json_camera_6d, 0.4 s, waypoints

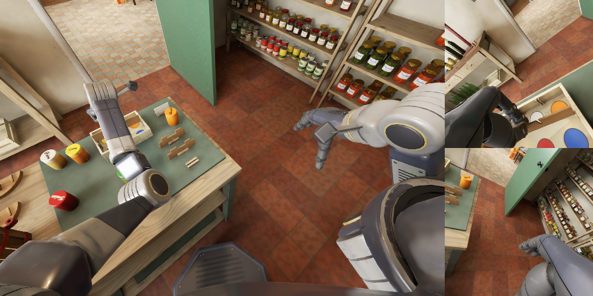R 215 -10 466, 0 56 83, -18 -81 55, 96, tips 15 -12 123, 21 106 124, 4 106 125, -13 107 122, -28 104 102. L -416 -98 724, -5 58 81, 76 55 -35, 0, tips 14 -38 124, 23 -50 126, 6 -54 124, -10 -43 56, -21 -40 54. Base. Camera 1429, 0 -56 -83
{"right": {"position": [0.215, -0.010, 0.466], "rotation": [-0.984, 0.148, -0.102, -0.180, -0.814, 0.553], "gripper": 0.096, "thumb": [0.015, -0.012, 0.123], "index": [0.021, 0.106, 0.124], "middle": [0.004, 0.106, 0.125], "ring": [-0.013, 0.107, 0.122], "little": [-0.028, 0.104, 0.102]}, "left": {"position": [-0.416, -0.098, 0.724], "rotation": [0.649, -0.600, 0.468, 0.759, 0.551, -0.346], "gripper": 0.000, "thumb": [0.014, -0.038, 0.124], "index": [0.023, -0.050, 0.126], "middle": [0.006, -0.054, 0.124], "ring": [-0.010, -0.043, 0.056], "little": [-0.021, -0.040, 0.054]}, "base": [0.000, 0.000, 0.000]}

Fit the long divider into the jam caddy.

{"right": {"position": [0.215, -0.010, 0.466], "rotation": [-0.984, 0.148, -0.102, -0.180, -0.814, 0.552], "gripper": 0.096, "thumb": [0.015, -0.012, 0.123], "index": [0.021, 0.106, 0.124], "middle": [0.004, 0.106, 0.125], "ring": [-0.013, 0.107, 0.122], "little": [-0.028, 0.104, 0.102]}, "left": {"position": [-0.415, -0.097, 0.731], "rotation": [0.649, -0.600, 0.468, 0.759, 0.551, -0.346], "gripper": 0.000, "thumb": [0.017, -0.050, 0.120], "index": [0.023, -0.049, 0.124], "middle": [0.006, -0.050, 0.123], "ring": [-0.010, -0.043, 0.056], "little": [-0.020, -0.040, 0.054]}, "base": [0.000, 0.000, 0.000]}
